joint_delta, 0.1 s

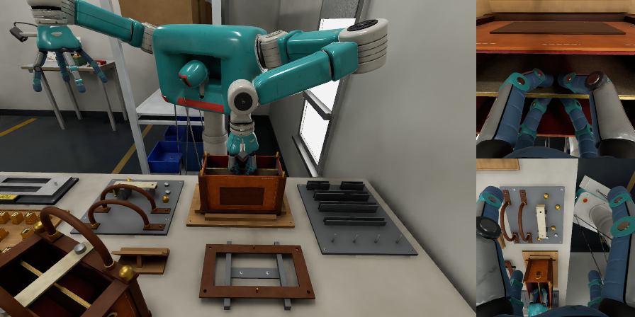R joints 103 44 -76 82 108 -96 -99, 493 -127 1161, 0 0 -100, -94 35 0, 126, tips 0 -73 123, 72 0 123, 0 72 123, -72 0 123. L joints 80 75 -91 121 -92 71 42, 378 305 944, -2 3 -100, 94 -35 -3, 12, tips 0 13 122, 12 0 123, 0 -13 123, -13 0 122. Torso joints 492. Base. Camera 851 498 1306, -78 -34 -53, -41 91 3

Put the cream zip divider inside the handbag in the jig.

Rt500500500i500500500m500500500r500500500 L500500500500500500500527t500515501i515500500m500485500r485500501 B500500500
